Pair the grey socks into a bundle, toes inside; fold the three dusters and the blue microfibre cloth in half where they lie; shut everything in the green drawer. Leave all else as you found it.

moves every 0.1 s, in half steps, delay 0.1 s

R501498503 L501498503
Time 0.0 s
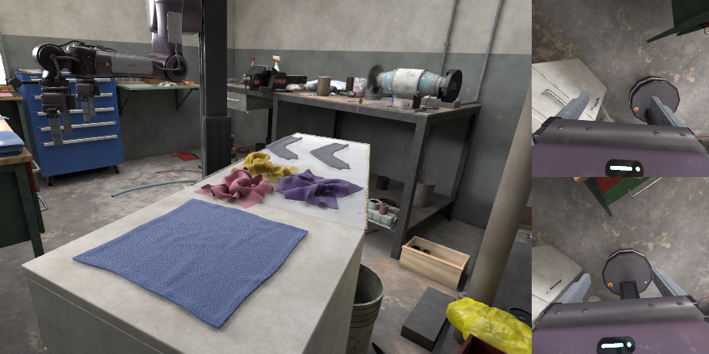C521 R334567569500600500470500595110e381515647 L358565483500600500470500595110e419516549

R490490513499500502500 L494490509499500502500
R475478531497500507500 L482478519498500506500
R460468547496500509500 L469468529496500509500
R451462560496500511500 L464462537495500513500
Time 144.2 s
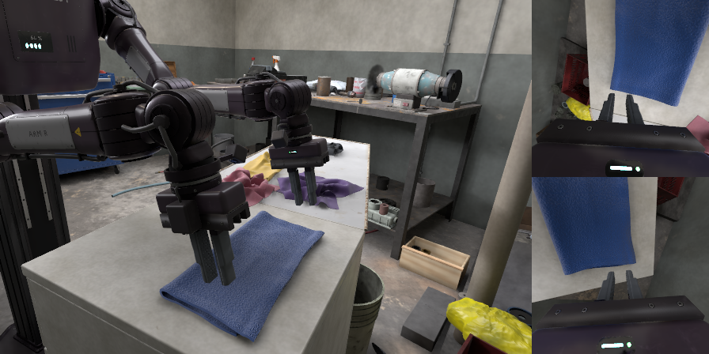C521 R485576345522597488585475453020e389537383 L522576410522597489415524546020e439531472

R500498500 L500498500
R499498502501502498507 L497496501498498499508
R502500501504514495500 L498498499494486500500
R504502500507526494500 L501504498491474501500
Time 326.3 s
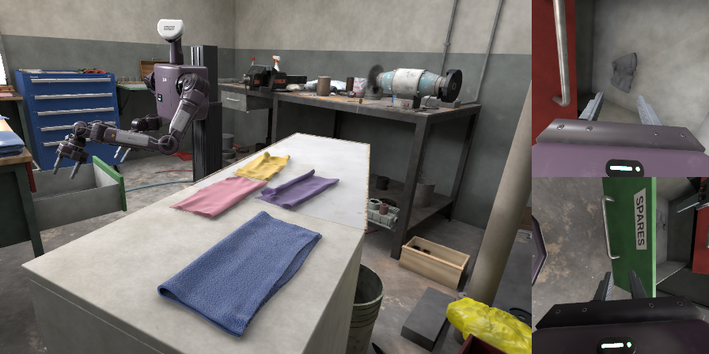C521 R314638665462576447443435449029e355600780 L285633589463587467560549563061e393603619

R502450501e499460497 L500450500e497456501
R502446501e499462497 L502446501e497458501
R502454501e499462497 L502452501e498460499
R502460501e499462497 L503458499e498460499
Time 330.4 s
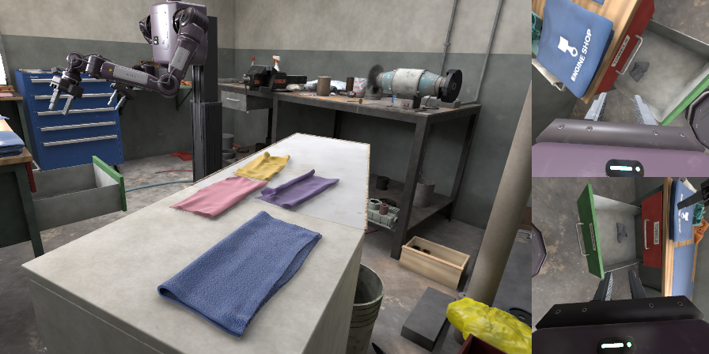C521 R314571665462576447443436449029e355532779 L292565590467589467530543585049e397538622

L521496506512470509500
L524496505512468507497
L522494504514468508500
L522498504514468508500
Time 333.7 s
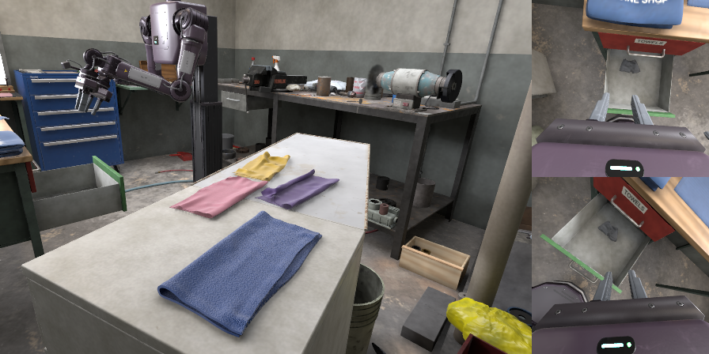C521 R293575644467586461406472517029e341546748 L311563594473593476434500575040e407544630

R468474462494548476500e472500424
R470472467495546479500e474498430
R475472471497542481500e476494435
R479472477498536484500e480490443
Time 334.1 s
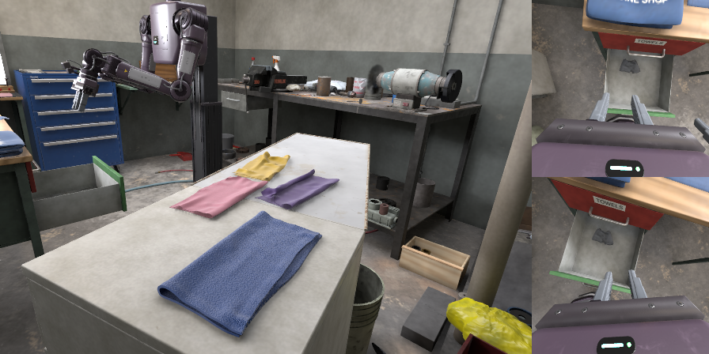C521 R284570635470591470416490553029e335546732 L311563594473593476434500575040e407544630

R484474481499532487500e483490450
R489478485499526491500e486490460
R492484488498518493500
R498490495500510496500
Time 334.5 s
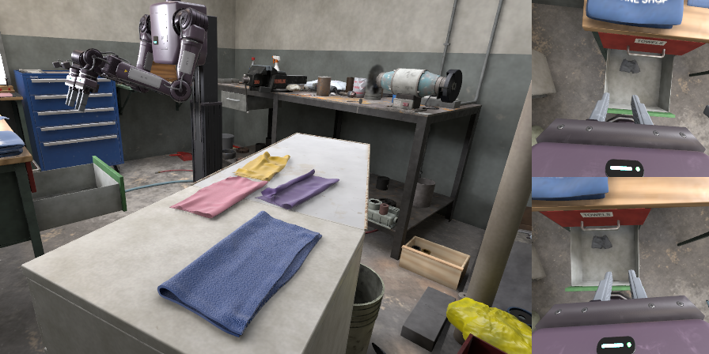C521 R280565631473593476431498572029e330544722 L311563594473593476434500575040e407544630

R500494500
hold
hold
hold
B501500502
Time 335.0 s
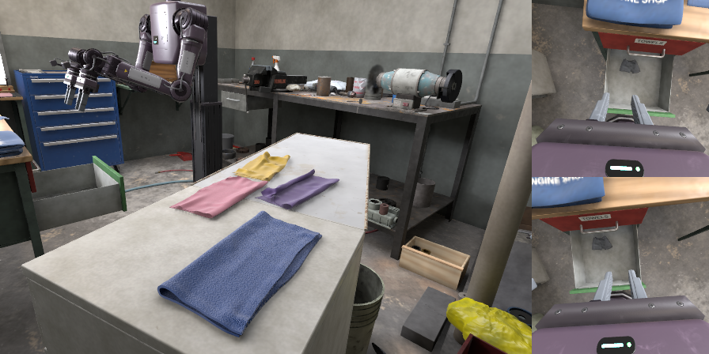C521 R280563630474594477434500575029e330544720 L311563594473593476434500575040e407543630

B504500507
B507500513
B510500518
B513500524
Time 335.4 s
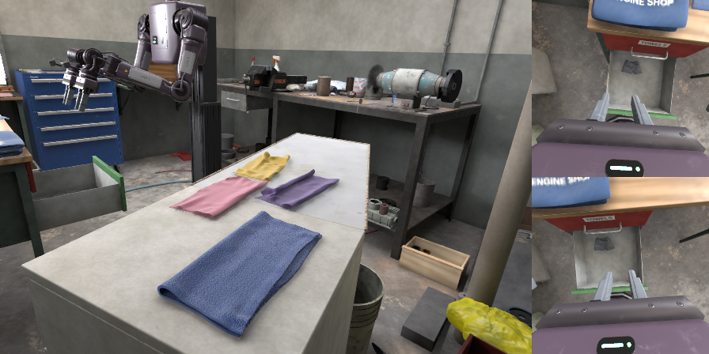C521 R280563625474594476432500573029e328544717 L313563591474593475432500573040e407543629

B516499530
B518499535
B521500540
B524500545
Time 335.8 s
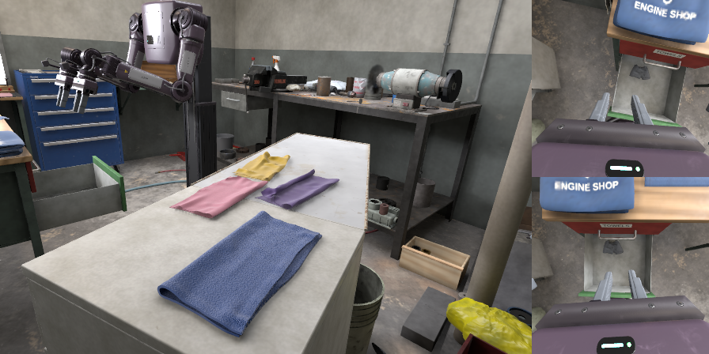C521 R282563609477594474425500566029e322544707 L318563578476593473425500566040e409543626

B526500550
B529501555
B531501559
B533500563
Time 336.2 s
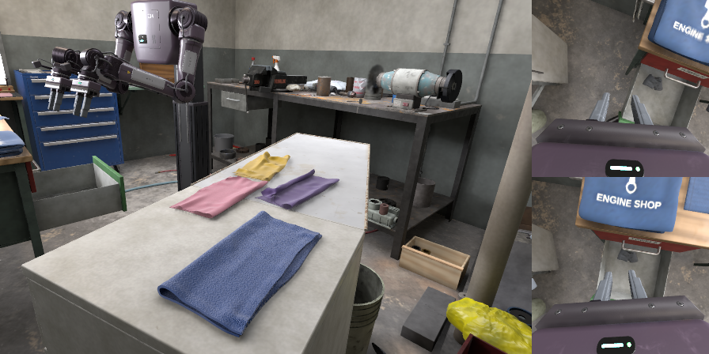C521 R290563584481594471415500553029e314544687 L330563558481593470415500553040e412543621

B535500566
B537501570
B539501573
B540501576
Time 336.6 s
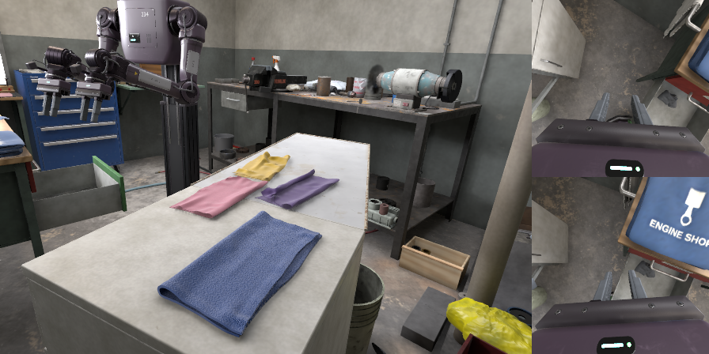C521 R306563553488594467406500535029e308544660 L350563537488593466406500534040e417543615

B541502578
B542502580
B543501581
B543501583
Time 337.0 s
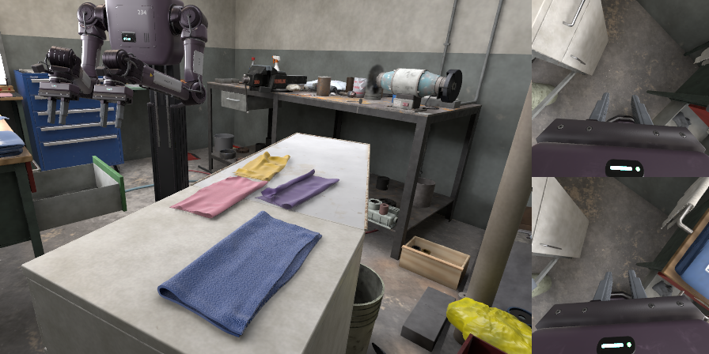C521 R332564522496594465401500511029e308544626 L379563517496593465401500511040e425543609

B544502584
B544502584
B544502584
B544501583
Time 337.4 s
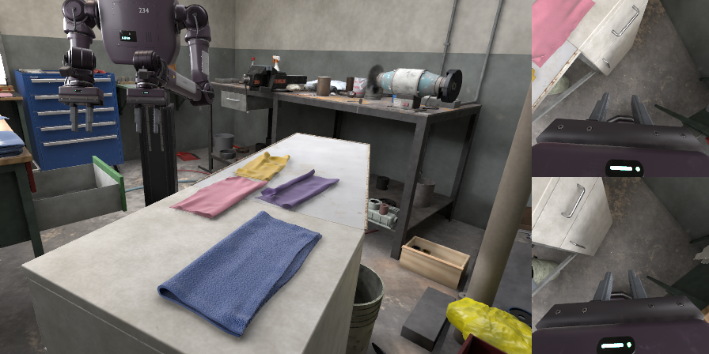C521 R367564497505594466401500485029e317544592 L414563504506593465401500485040e434543605

B544501583
B543502582
B542502580
B542501578
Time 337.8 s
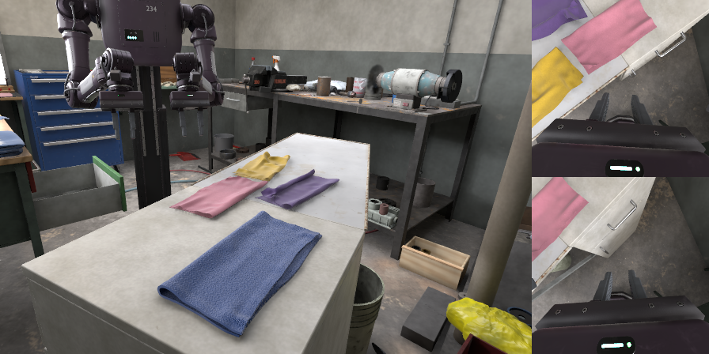C521 R406564482514594468408500460029e334544561 L450563501514593467408500460040e445544603

B540501576
B538501574
B537501570
B536501567
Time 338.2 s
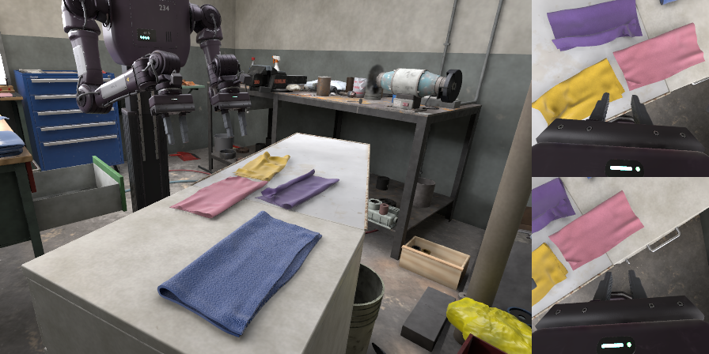C521 R445564477521594472420500440029e356544537 L483563506521593472420500440040e454544605

B533501563
B531500559
B529500555
B527500551
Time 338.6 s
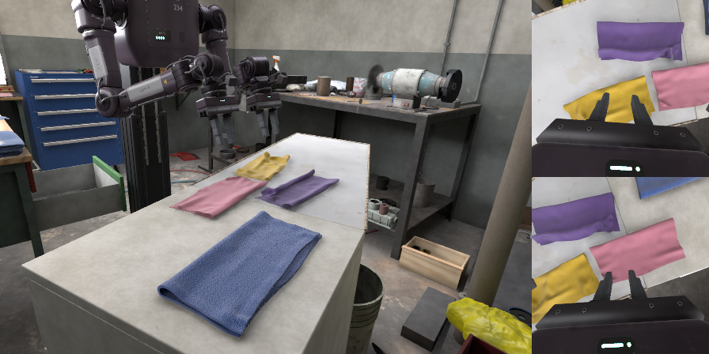C521 R477564481526594476433500426029e379544522 L509563516526593476433500426040e462544607

B524500546
B521500541
B519500536
B516500530
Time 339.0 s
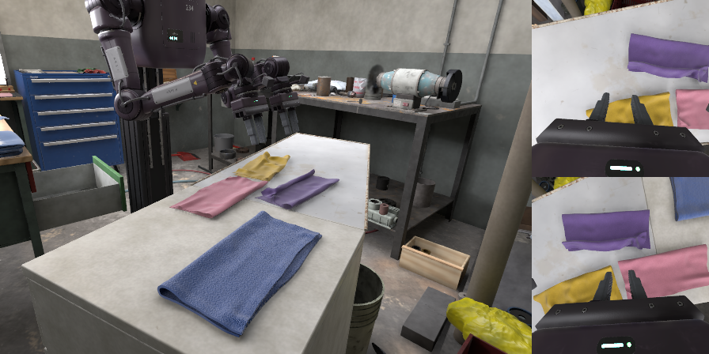C521 R499564487529594480444500417029e397544514 L526563526529593480444500417040e467544610

B513499525
B510499519
B507500514
B504500508
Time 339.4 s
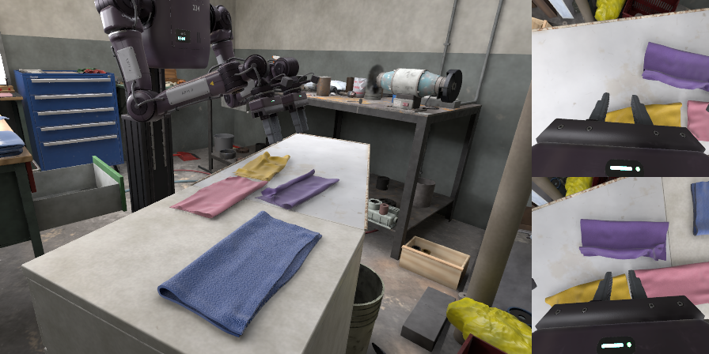C521 R510564491530594482450500414029e408544510 L534563532531593482450500414040e469544612

hold
hold
hold
hold
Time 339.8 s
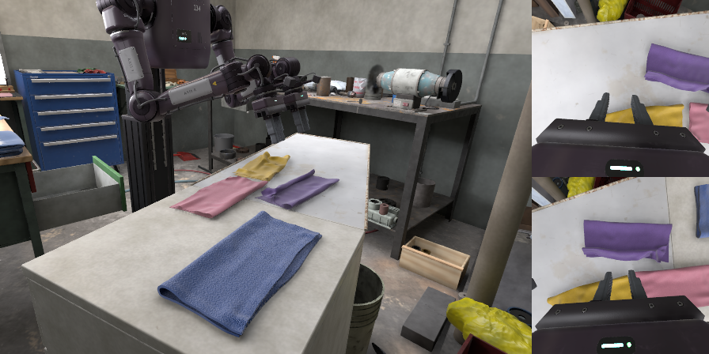C521 R511563491530594483450500413029e410544510 L535563533531593482450500413040e470544612

hold
hold
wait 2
B500498500
B501492500
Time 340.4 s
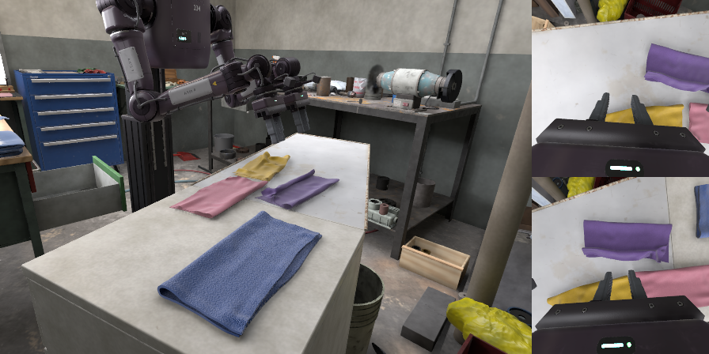C521 R511563491530594483450500413029e410544510 L535563533531593482450500413040e470543612

B501484501
B501476502
B502470502
B503463501
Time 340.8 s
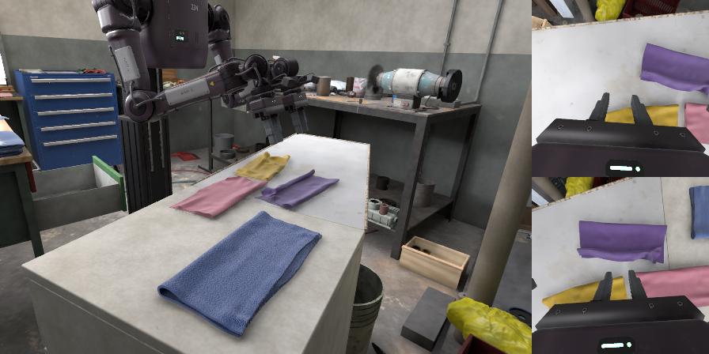C521 R509563487530594482451499413029e407544504 L532564528531593482451500413040e467543606

B503457502
B503452503
B503448503
B504443503
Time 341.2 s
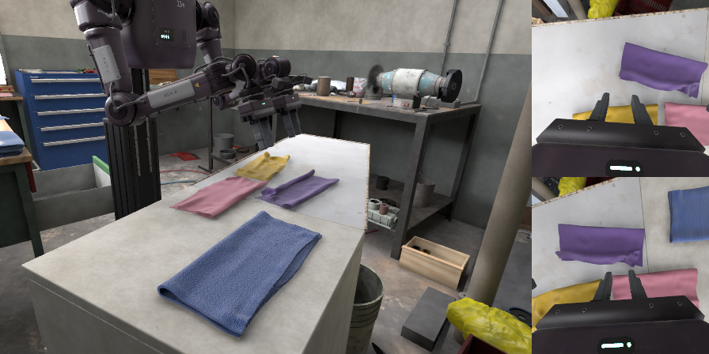C521 R501564470530594483451500413029e399544488 L524563512531593483451500413040e458543590

B504439503
B504436503
B504435503
B505434503
